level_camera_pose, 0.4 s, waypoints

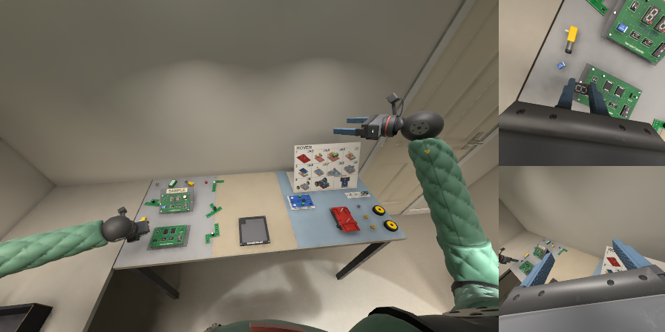R 362 309 575, -66 34 67, 72 1 70, 110. L -495 745 371, -14 91 40, 94 0 33, 26. Base. Camera 841, 0 67 74, 100 0 0
R591577394434534567572501570110 L376686343486591540594500533026 B500500500

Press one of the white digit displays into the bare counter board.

L383686346505590543599500488000
